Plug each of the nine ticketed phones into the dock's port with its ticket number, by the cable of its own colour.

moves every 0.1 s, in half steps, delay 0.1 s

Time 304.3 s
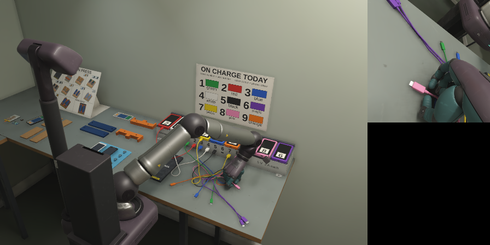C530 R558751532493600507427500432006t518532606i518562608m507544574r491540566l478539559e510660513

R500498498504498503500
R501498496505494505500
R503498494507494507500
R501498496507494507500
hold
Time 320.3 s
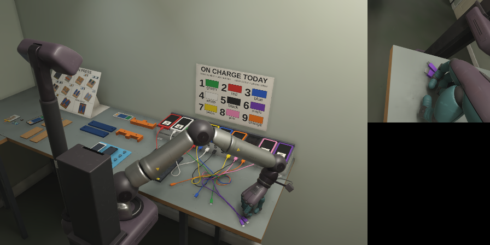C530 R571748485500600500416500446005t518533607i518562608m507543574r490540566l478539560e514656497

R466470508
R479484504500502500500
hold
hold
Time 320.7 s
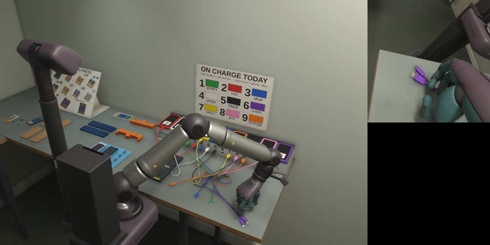C530 R566744487500600500415500447005t518533607i518562608m507543574r490540566l478539560e511651498

hold
R495508481
R492520464500498500500
R493530462
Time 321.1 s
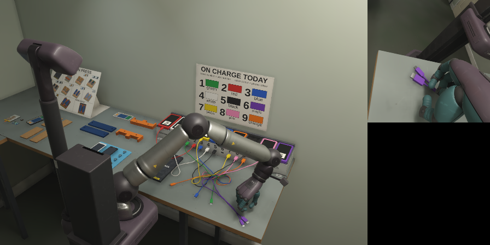C530 R566745485500600500415500447005t518533607i518562608m507543574r490540566l478539560e511651497

R494532475
R496530489
R497522495
R498512498
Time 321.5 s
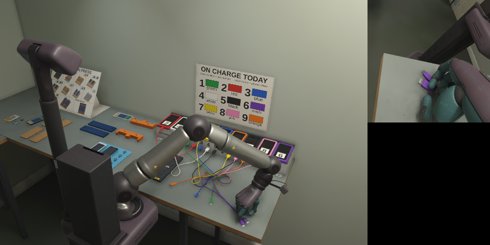C530 R565750481500600500416500446005t518533607i518562607m507543574r490540566l478539560e512653496

R498506500
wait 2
R506504503i499501502
R513504506
R520504512
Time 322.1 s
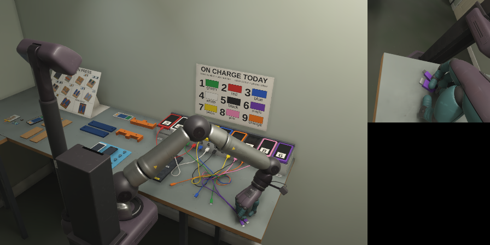C530 R566750481500600499416499446005t518533607i518562607m507543574r490540566l478539560e513654497

R522506512i500500502
R522506514
R520506512
R520502512
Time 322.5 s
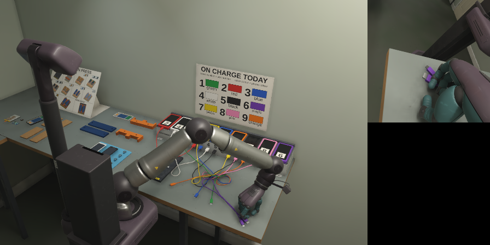C530 R569751483500600499416499446005t518532607i518562608m507543574r490540566l478539560e515657497

R518498511
R513490508e505506493
R501478504i500499499
R487468504
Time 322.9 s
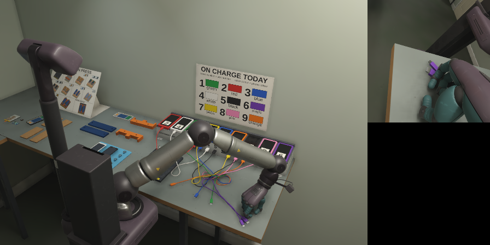C530 R572751485500600500416499446005t518532607i518562609m507543574r490540566l478539560e516659497

R473466505
R466470508
R466474508
R475482506
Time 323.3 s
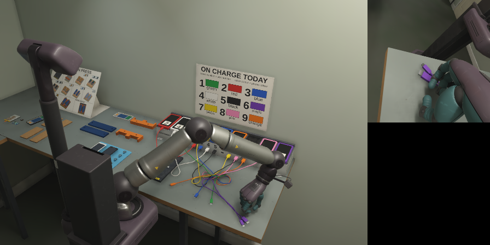C530 R569745486500600500416500446005t518532607i518562608m507543574r490540566l478539560e512653497

hold
hold
hold
R494504475
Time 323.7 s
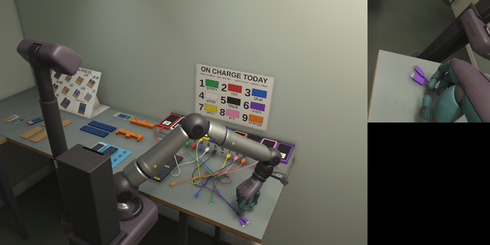C530 R567744487500600500416500446005t518532607i518562608m507543574r490540566l478539560e511651497

R491512452
R489518435
R489522437
R494528456
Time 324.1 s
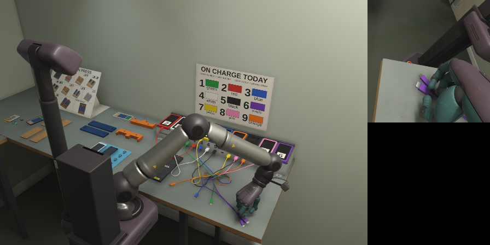C530 R565746478500600500416500446005t518532607i518562608m507543574r490540566l478539560e511651494

R494532477
R497530491
R498524498
hold
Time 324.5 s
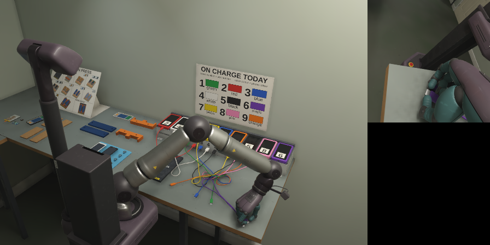C530 R565751475500600500416500446005t518532607i518560607m507543574r490540566l478539560e513653494

R498510500
Rt499505500i500497502
hold
hold
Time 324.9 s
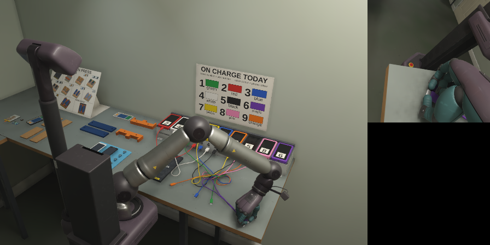C530 R565751475500600499416499446000t517536607i519558606m507543574r490540566l478539560e513653494

Ri500497502
Rt500497499
Ri500497501
Ri500497501
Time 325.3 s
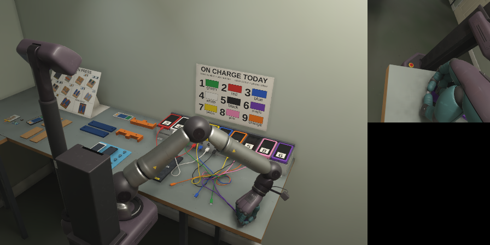C530 R565751475500600499416499446000t517534606i519555606m507543574r490540566l478539560e513653494

Ri500497501
hold
Rt501502499i500501500
Rt501505498i500499499m500500498r500500498l501501498
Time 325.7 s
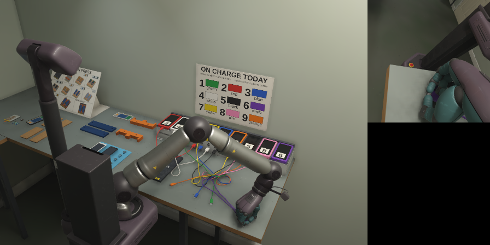C530 R565751475500600499416499446000t517534606i519552606m507543574r490540566l478539560e513653494

Rt501507498i501497499m500500497r500500497
Rm500500497r500500497l501501497
Ri500497500m500500497r500500497
R505506507t500503499i500497500m500500497r500500497l501500498
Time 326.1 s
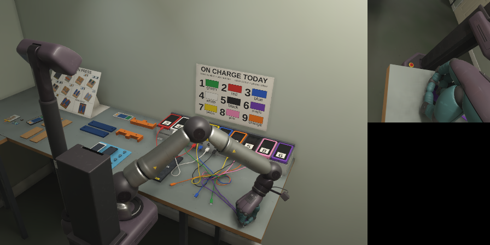C530 R565752475500600499416499446000t518539605i520551605m507543571r490540563l479540556e513653494

R512506512i500496499m500500497r500500497l500500498
R521504516t500504498m500500497r500500497l500500498
R525504519m500500497r500501497l500500498
R527502519m500500497r500501497l500501498
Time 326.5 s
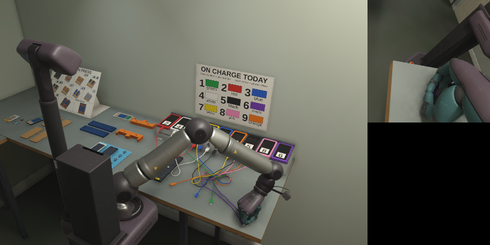C530 R567752476500600500416500446000t518539605i520550606m507543567r490540560l479540554e514654494

R525502519i501496499m500500497l500501498
R521502516t500503499i500498499m500500499r500500499l500500499
Rt500499500i499503500m500500502r500500502l501499502
Rt500495501i498510501m500499507r500499506l501499506
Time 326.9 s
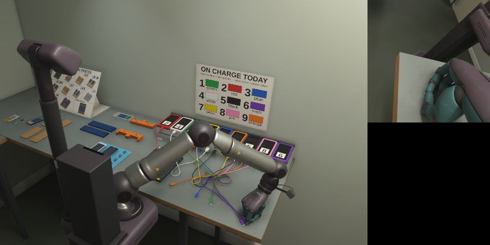C530 R572752479500600500416500446000t517539605i520550606m507543564r490541557l478541552e516658495

Rt500493502i498511502m499500505l501499506
Rt500494501l500500502
Ri499504501m500500502r500500502l500500502
Ri500503500m500500502r500500502
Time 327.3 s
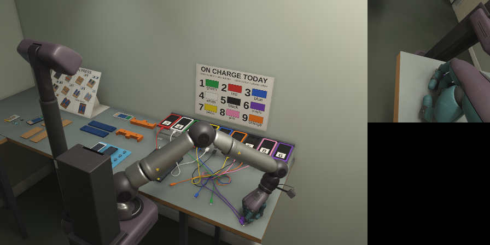C530 R572752479500600500416500446005t517532606i518561608m506543570r490540563l479539558e517659495

Rm500500502r500500502
Rm500500502r500500502
Ri499501501m500500502
R498490500m500501502
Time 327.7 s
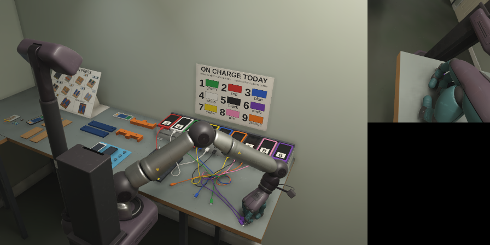C530 R572752479500600500416500446006t517532606i518563607m506543573r490540566l479539559e517659495

R498478502e496488491
R492468511i500499500e489480496
R481462527
R472464540
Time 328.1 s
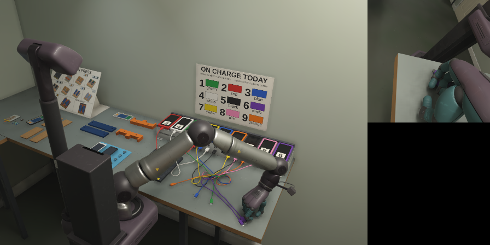C530 R572749480500600500416500446007t517532606i518563608m506544574r490540566l479539559e516657494

R471468546
R476476534
hold
R493494507
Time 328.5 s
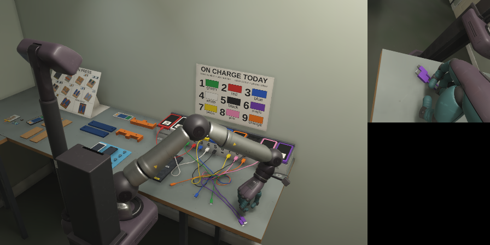C530 R567744487500600500416500446007t517532606i518563608m506544574r490540566l479539559e511652497

hold
hold
hold
R487504494500510500500
R475510489500518500500
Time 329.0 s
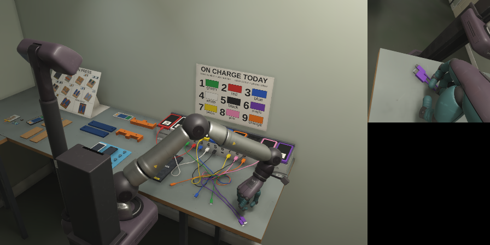C530 R567744488500600500415500447007t517532606i518563608m506544574r490540566l479539559e511652498

R466514486500526500500
R464518485500528500500
R472520487500522500500
R481524491500514500500
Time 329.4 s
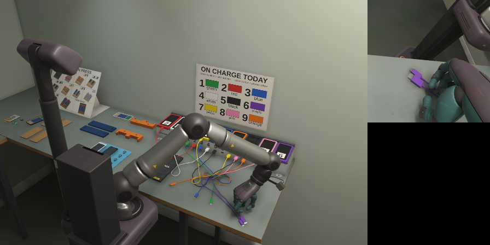C530 R562747485500600500408500460007t517532606i518563608m506544574r490540566l479539559e511651496

R489524496
R494524499
R496520499
R498516500t500505500i501495500
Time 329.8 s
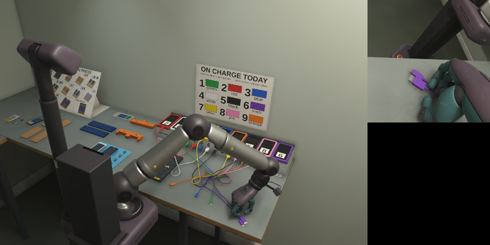C530 R561751485500600500407500463007t517532606i518563608m506544574r490540566l479539559e512652496

R496508497
R492504497i501495500
R491502494i500495500
R491502494t500501500i500495500
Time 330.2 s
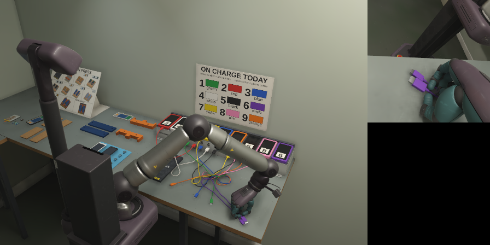C530 R560752485500600500407500463000t518536606i519558608m506544574r490540566l479539559e512652496

R493502495t500501500i500495500
R493500495t500497500i501496500
Rt500496500i501496500
Rt501503498i501497498m500500499r500500499
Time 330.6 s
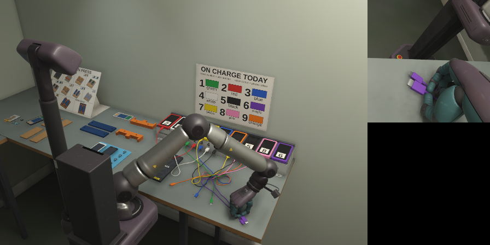C530 R559752484500600500407500463000t517534606i520552607m506544574r490540566l479539559e511651496

R497502495t500506498m500500498r500500498l500500499
Ri500499499m500500498l500500498
Rt500504499m500500498r500501498
hold
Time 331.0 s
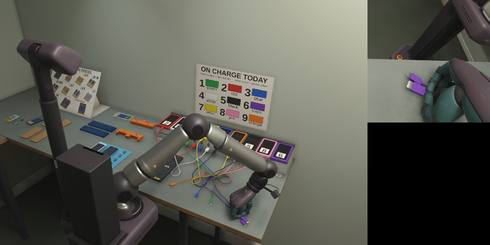C530 R559752484500600500407500463000t517537606i520551606m506544572r490540564l479539558e511651496

R498500500
Ri500498499m500500499
R498492500
R498476500
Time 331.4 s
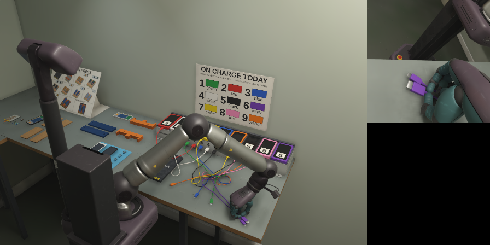C530 R559752484500600500407500463000t517537606i519551607m506544571r490541563l479539557e511651496

R495452503
R495426507500496500500t501504498e473466491
R495404517500492498500t501505498i501497499r500500499
R493388527500490500500i501496498l500500499
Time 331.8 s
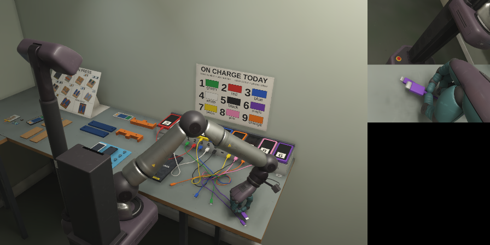C530 R558744484500600500408500462000t517537606i519552607m506544571r490541563l479539557e508648496

R490394543500478500500t501506497i501495497m500500499
R485418558500460500500t501506497i501494497r500500499
R482450576502442500500t501507496m500500499
R480476588500432500500t501508496i501493496m500500499l501501499
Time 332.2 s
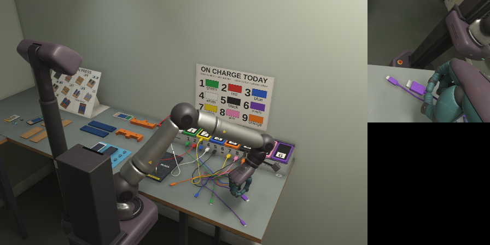C530 R557728492500600500415500448000t518538606i520552607m506544570r490541562l478539556e501641497

R478492598500428500500t501509495i500492495r500500499
R477500602500426500500m500500499e465488534
R477500602500426500500t501510495i498492495l500500499
R480500600500426500500
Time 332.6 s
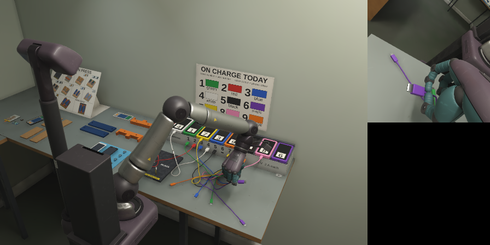C530 R554726509500600500444500417000t518538606i523551607m506544569r490541561l479540556e494637503

R480502600500426500500t502511494i499491494m500500499r500501499
R479502602500426500500t502512493i500489493
R479502602500426500500
R479502602500426500500t503513492i502488492m500500499r499500499l500500499
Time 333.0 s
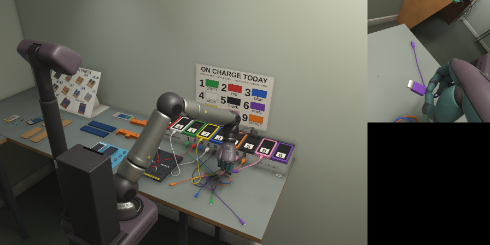C530 R550727529499600500490500400000t516538606i519551608m507544568r490542560l479540555e486636510

R480502600500426500500
R480502600500426500500t504515491i503487491m500500499e478496518
R481502602500426500500
R481502602500426500500t504516490i503486490m500500499r500501499
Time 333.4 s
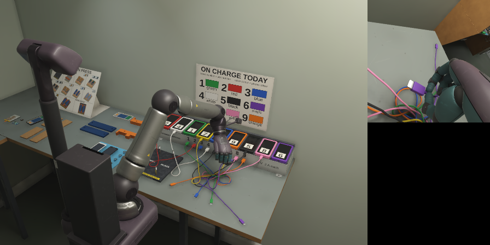C530 R547727546499600499533500406000t516538606i519551608m507544567r490541560l478540554e482635514

R482504598500426498500
R483508592502426498500t504517489i504485489l500501499
R485520581502436500500
R488534567502450500500t504518488i504484488m500500499r500500499
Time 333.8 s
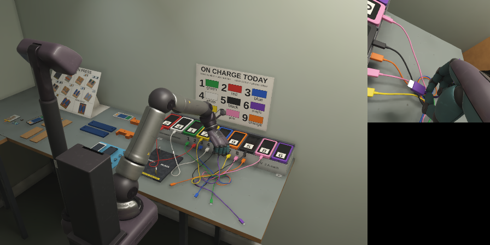C530 R545728561499600499566500425000t516538606i519551608m507544566r490542559l478541553e480635516

R491550551500466500500
R494564535500478498500t504519487i504483487m500501499r500500499l501500499e515526527
R496570522500488498500
R496570513502492500500t504520486i504482486m500500499r500501499
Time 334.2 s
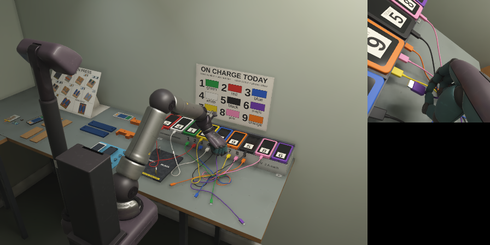C530 R544739570500600499581500441000t516538606i519551608m507545565r490542558l479541552e481639521

R497554508502494500500
R497532504t505521485i505481485m500500499l500500499
hold
Rt505522484i505480484r500500499
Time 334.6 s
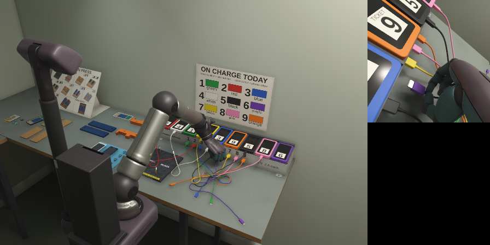C530 R543746571499600499582500443000t516538607i519551608m507545564r490543557l478541552e483642523

hold
hold
Rt505523484i505480483m500500499l500501500
hold
R503498496
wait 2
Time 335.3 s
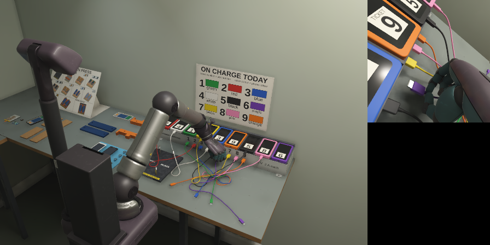C530 R543746571499600499582500443000t516539607i519551608m507545563r490543557l478542551e483642523

hold
hold
R504498509493502503500
R509496520486502508500
R511496526482502509500
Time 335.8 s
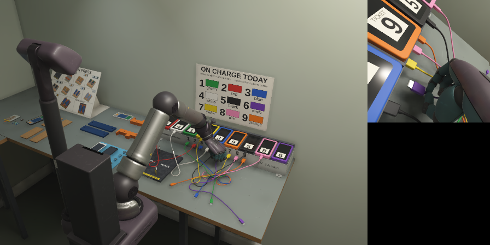C530 R544746572498600496582499442000t516539607i519551608m507545563r490543557l478542551e484644525

R509498526484500509500
R509498520489500506500
R507498516
R508498514
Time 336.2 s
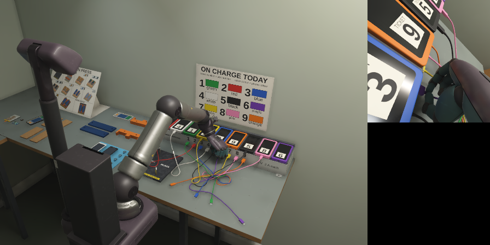C530 R546745576494599489582499442000t516539607i519551608m507545563r490543557l478542551e486649529

R506498511
R504498509
hold
hold
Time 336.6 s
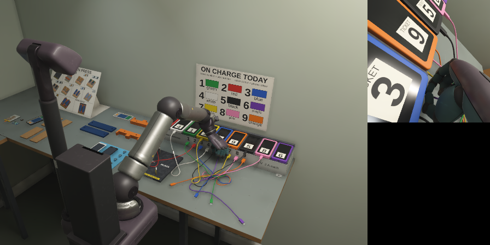C530 R546745577493599488581498442000t516539607i519551608m507545563r490543557l478542551e486651530

Rt505523483i505479482r500501499
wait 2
R503496507
R504496511
R506496513
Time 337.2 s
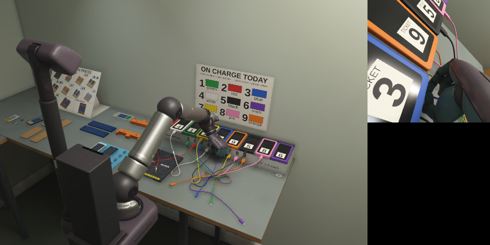C530 R546745577493599488581498442000t516539607i519551609m507545563r490544556l478542551e486651531

R507496516
R509496520
R507496518
hold
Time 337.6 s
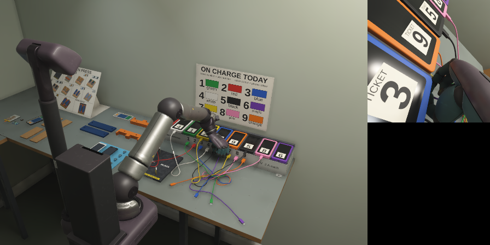C530 R547745579493599488581498442000t515539607i519551609m507545563r490544556l478542551e487652532

hold
R505496507
R502496502
R502496500
hold
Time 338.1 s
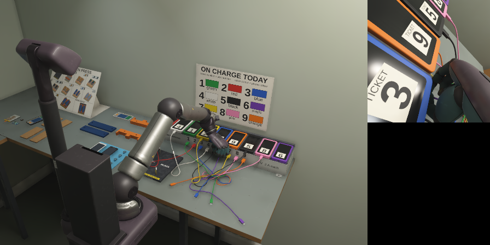C530 R547745579493599488581499442000t515539607i519551609m507545563r490544556l478542551e487652531

hold
R502498502
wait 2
Rt506521484i505481483r500499501l500499500
Rt503511492i502491492m500500502r500498504l500499501
Rt503498499i500505498m500499508r500498507l501499504
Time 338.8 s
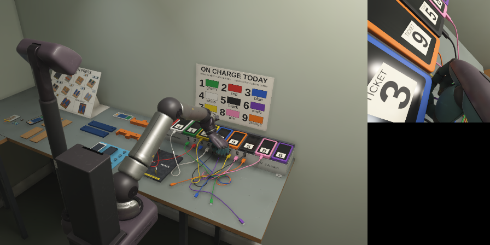C530 R547745579493599488581499442000t515539607i519552609m507545563r490542557l478541552e487652531

Rt502493499i499510499m500499506r500498508l501498505
Rt502492500i498511500m500500506r500499505
Rt502492501m499500505r500499503l500500502
Ri499502500l500500502
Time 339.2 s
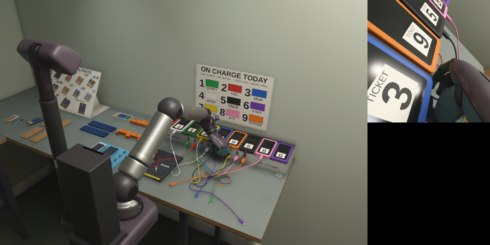C530 R547745579494599488582499442007t517532606i518563608m506544572r490540565l478540557e487652531

Ri500499500m500500502
Rl500500502
hold
Rt501500500
Rl501499501
R500494498507494497500t500501500
